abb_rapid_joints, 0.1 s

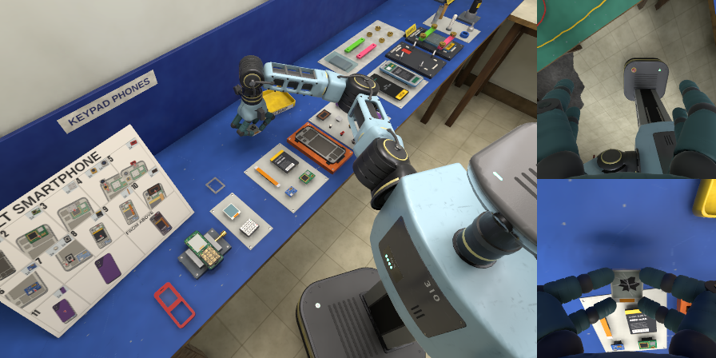R joints 113 115 -99 103 -96 103 -32, 278 -583 862, 1 1 -100, -94 -35 -1, 22, tips 19 -19 109, 19 20 109, -19 20 109, -19 -19 109. L joints 157 44 -118 100 -41 105 -39, 363 193 1124, 0 0 -100, 0 -100 0, 112, tips 19 66 131, 19 -66 131, -19 -66 131, -19 66 131. Torso joints 566. Base. Camera 434 82 1600, -17 -53 -83, -96 28 2
T_ROB_R: MoveAbsJ [112.6,114.6,-99.0,103.1,-96.0,102.9,-31.9], vmax, fine, tool0;
T_ROB_R: g_MoveTo 21.9;
T_ROB_R: Set_thumb [18.6,-18.6,108.7];
T_ROB_R: Set_index [18.6,19.5,108.9];
T_ROB_R: Set_middle [-18.6,19.5,109.1];
T_ROB_R: Set_ring [-18.6,-18.6,108.7];
T_ROB_L: MoveAbsJ [157.5,43.6,-118.4,100.5,-41.3,104.5,-39.0], vmax, fine, tool0;
T_ROB_L: g_MoveTo 111.7;
T_ROB_L: Set_thumb [18.6,66.1,131.0];
T_ROB_L: Set_index [18.6,-66.1,131.0];
T_ROB_L: Set_middle [-18.6,-66.1,131.0];
T_ROB_L: Set_ring [-18.6,66.1,131.0];
Set_torso [565.8];
Set_base [0.0,0.0,0.0];

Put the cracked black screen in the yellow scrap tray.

T_ROB_R: MoveAbsJ [107.0,117.2,-93.8,95.0,-96.8,101.8,-41.4], vmax, fine, tool0;
T_ROB_R: g_MoveTo 7.2;
T_ROB_R: Set_thumb [18.6,-11.2,104.3];
T_ROB_R: Set_index [18.6,8.0,101.4];
T_ROB_R: Set_middle [-18.6,8.0,102.5];
T_ROB_R: Set_ring [-18.6,-8.2,102.2];
T_ROB_L: MoveAbsJ [157.4,43.7,-118.4,100.6,-41.4,104.4,-39.0], vmax, fine, tool0;
Set_base [0.2,0.0,0.0];
